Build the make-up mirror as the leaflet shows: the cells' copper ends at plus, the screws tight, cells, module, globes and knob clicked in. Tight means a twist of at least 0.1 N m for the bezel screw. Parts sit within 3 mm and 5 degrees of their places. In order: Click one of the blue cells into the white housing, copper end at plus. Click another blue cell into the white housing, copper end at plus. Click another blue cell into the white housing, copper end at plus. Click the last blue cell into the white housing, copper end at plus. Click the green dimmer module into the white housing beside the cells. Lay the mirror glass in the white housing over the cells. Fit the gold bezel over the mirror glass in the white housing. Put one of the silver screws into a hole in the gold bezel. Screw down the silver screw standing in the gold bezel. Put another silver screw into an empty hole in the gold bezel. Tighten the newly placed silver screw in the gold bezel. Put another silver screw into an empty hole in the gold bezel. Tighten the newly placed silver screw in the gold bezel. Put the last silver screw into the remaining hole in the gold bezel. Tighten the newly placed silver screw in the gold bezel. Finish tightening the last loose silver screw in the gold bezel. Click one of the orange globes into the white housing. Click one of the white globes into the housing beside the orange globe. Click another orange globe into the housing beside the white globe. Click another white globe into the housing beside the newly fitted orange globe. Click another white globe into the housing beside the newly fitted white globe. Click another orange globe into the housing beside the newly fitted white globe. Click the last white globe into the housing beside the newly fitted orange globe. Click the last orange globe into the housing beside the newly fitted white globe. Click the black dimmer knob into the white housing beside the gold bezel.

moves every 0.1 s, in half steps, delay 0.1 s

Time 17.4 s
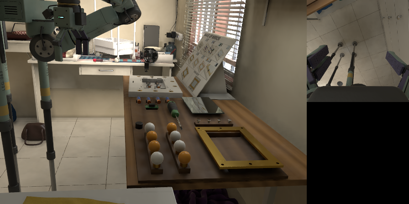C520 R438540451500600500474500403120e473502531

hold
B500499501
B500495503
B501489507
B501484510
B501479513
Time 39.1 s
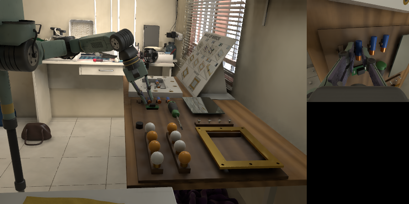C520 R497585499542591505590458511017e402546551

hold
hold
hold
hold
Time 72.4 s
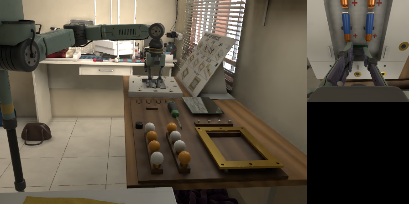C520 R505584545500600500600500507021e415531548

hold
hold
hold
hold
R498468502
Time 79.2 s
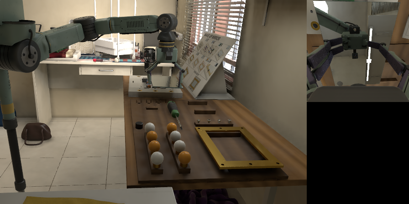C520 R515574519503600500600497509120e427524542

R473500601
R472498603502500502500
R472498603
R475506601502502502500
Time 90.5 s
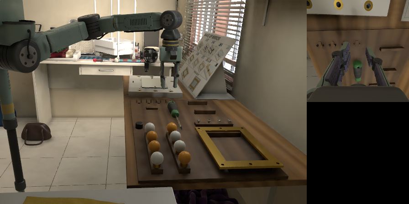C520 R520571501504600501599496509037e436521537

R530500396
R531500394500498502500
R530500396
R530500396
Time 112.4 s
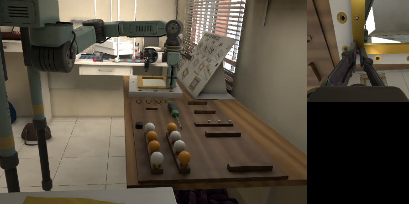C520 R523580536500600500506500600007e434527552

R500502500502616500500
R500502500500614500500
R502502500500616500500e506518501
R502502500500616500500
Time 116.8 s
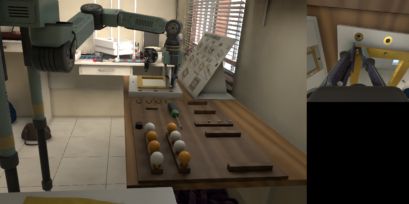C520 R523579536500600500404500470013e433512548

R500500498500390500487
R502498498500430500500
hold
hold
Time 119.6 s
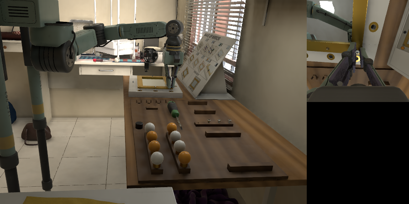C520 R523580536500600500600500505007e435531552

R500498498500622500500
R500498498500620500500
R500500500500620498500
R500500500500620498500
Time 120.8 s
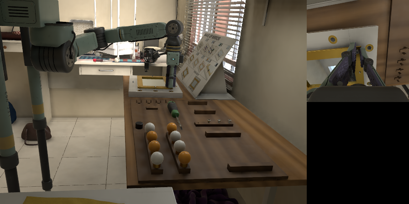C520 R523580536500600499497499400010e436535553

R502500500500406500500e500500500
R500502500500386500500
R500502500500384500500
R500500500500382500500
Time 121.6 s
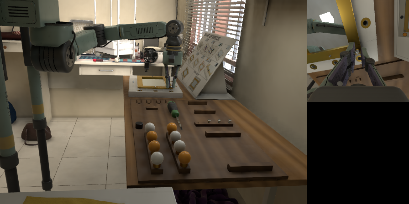C520 R523580536500600500600500497013e435531552

R500500502500380500500
R498500502498380500500
R498500500498380500500
R498500500500382500500e496490499
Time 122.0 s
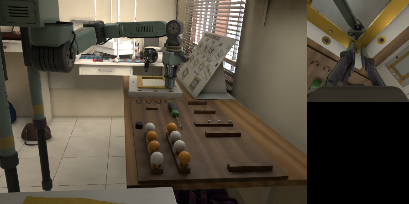C520 R523580536500600500565500576013e435528552

R498500502500380500500
R500500502500382500500
R500500500500380500500
R498500498500378500500
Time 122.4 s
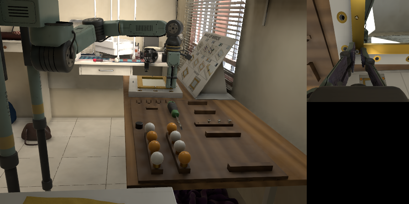C520 R523580537500600500482500598013e434525552

R498500500500380500500
R498500500500382500500
R500500500500382500500
R500500498500382500500
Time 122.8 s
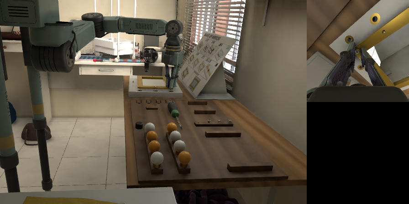C520 R523580536500600500412500547013e434520551

R500500498500384500500e497482495
R500500498500382500500
R500500498500380500500
R500500498500382500500
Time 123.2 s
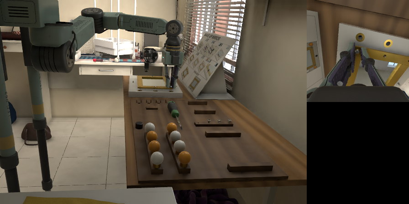C520 R523580536500600500408500462013e434515550

R500500498500388500488
R500500500500428498500
hold
hold
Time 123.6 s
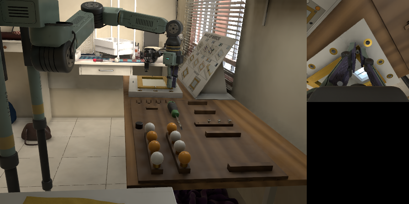C520 R523580536500600500449500414009e434510548

hold
R500498500500500500500
R500498500500508500500
R500498500500550500500
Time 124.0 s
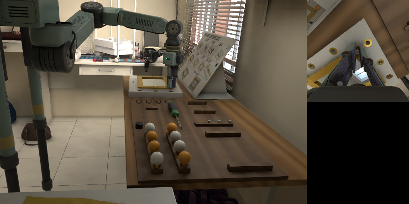C520 R523580536500600500449500414007e434510548

R500498500500594500500e500530510
R500498502500616500500
R500498502500616500500
R500498502500620500500
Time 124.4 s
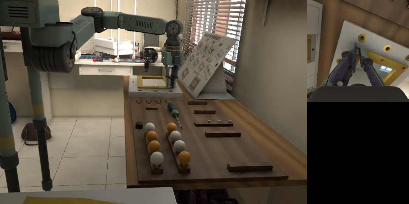C520 R523580536500600500406500466007e434515549

R500498502500618500500
R500498502500620500500
R502498502500618498500
R502498502500622498500
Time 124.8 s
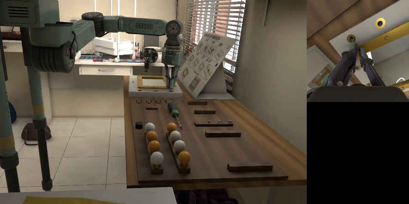C520 R523580536500600500414500551007e434520551

R502498502500620500500
R502498500500622500500
R502498500498618498500
R502498500498620498500
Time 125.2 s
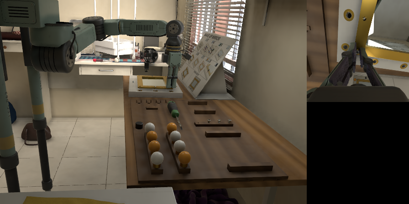C520 R523580536499600500486500599007e435524551

R502498500500620498500e501526504
R502500500498622498500
R502500500498622500500
R502500498500620500500
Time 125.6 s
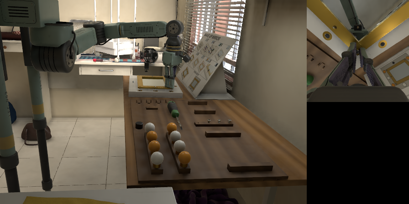C520 R523580536499600500568500573007e435529552

R500500498500622498500
R500500498498620498500
R500500498498618500500
R500500498500622500500
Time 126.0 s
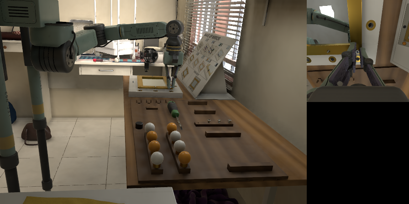C520 R523580536500600500600500492007e436531552

R500500498500618498500
R500500498498620498500
R500500500498620500500
R498500500500620500500
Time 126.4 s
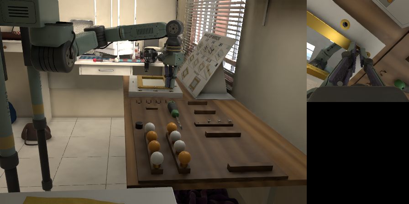C520 R523580536500600500557500418007e436533553

R498500500500612498500
R500500500498572498500
R500500500498526500500
hold
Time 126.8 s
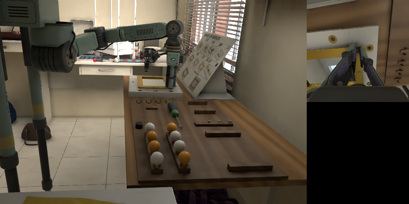C520 R523580536500600501496501400007e436534553

hold
R500498500498500498510
R500498500498492500506
R500498500498450500500e500502500
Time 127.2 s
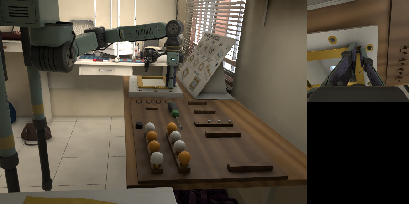C520 R523580536500600500496500400008e436535553

R502498500500406498500
R502500500500384500500
R502500500498382500500
R500500502500382500500
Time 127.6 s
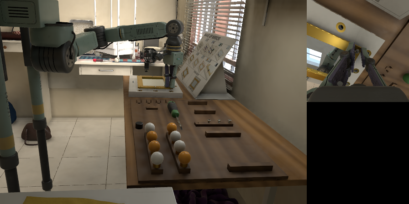C520 R524579536500600500561500420014e436533553

R500500502500382500500
R500500500500382500500e500498500
R500500502500380500500
R502500502500380500500
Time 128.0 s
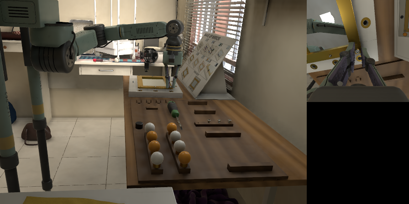C520 R523580536500600500600500496014e436532552

R500500502500380498500
R500500500500380498500
R498500502498380500500
R498500500498380500500
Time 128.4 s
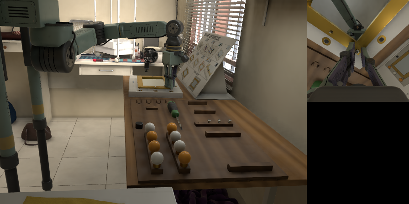C520 R524580536500600500565500576014e435529552

R498500502500382500500
R498500502500380500500
R500500500500382500500
R498500500500380500500
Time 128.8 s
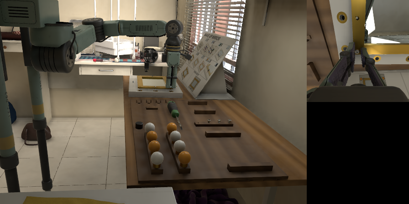C520 R523580537500600500482500598014e434525552

R498500498500380500500
R498500498498380500500
R500500498500380500500
R500500500500380500500e499482496
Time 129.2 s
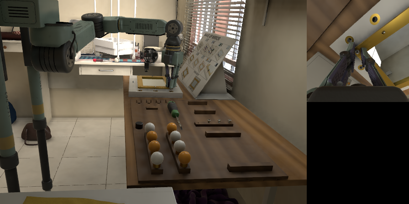C520 R523580536500600500412500547014e434521551

R500500498500384500500
R500500500500380500500
R500500498500380500500
R500502498498382500500
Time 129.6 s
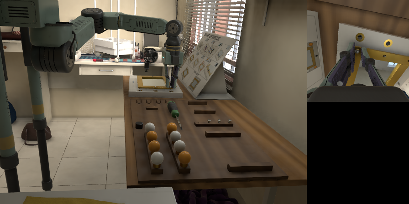C520 R523580536500600500408500461014e434516550

R500502498498390500487
R500502500500430500500
hold
hold
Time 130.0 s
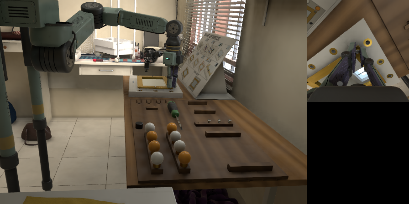C520 R523580536500600500449500414009e434510548

hold
hold
R500500500500508500500
R500500500500550500500e498520508
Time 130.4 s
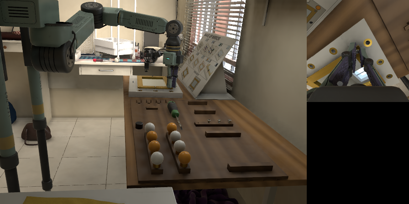C520 R523580536500600500449500414008e434510548

R500500500500594500500
R500500500500614500500
R500500500500620500500
R500500500500618500500
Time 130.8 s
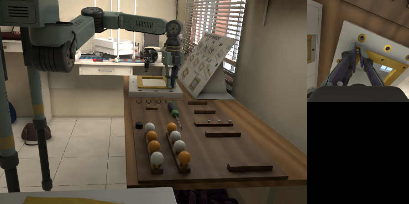C520 R523580536500600500406500465008e434515549

R500500502500622500500
R500500502500620500500
R500500502500618498500
R500500502500618500500e501530506
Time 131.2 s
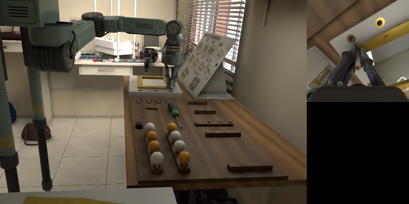C520 R523580536500600500415500552007e434520551

R502500500500620500500
R502500500500618500500
R502500500500620500500
R502502500500620500500
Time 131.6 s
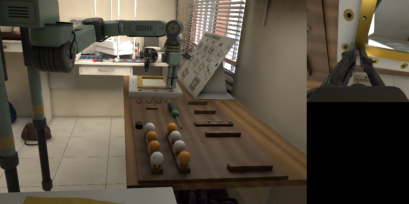C520 R523580536500600500487500599007e434525552

R502502500500618500500
R502502500500618500500
R502502500500620500500
R502502498500622500500
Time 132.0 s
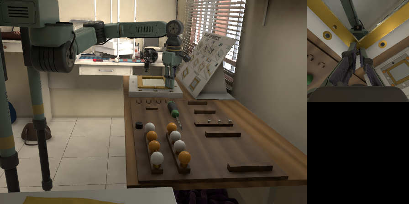C520 R523580536500600500568500573007e435528552

R502502498500620498500
R500502498500620498500
R500502498500620500500
R500502498500620500500
